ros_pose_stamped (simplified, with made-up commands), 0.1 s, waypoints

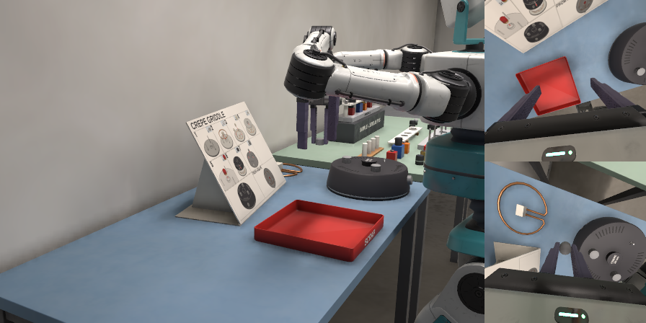R 556 -77 140, -1 0 -100, -94 -35 1, 29. L 365 234 216, 0 0 -100, 0 -100 0, 128. Base. Camera -369 1374 502, 64 -73 -25, -75 -66 0
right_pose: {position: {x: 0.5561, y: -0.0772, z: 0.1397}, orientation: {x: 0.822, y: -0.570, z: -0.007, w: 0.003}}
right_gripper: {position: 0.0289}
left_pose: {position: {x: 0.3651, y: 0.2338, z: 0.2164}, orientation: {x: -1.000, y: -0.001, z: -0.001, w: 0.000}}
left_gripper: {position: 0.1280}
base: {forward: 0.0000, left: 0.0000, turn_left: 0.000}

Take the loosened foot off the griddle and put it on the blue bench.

right_pose: {position: {x: 0.5812, y: -0.0647, z: 0.0621}, orientation: {x: 0.523, y: -0.852, z: 0.001, w: 0.002}}
right_gripper: {position: 0.0005}
left_pose: {position: {x: 0.3652, y: 0.2333, z: 0.2164}, orientation: {x: -1.000, y: -0.001, z: 0.000, w: 0.000}}
base: {forward: 0.0001, left: 0.0000, turn_left: 0.001}
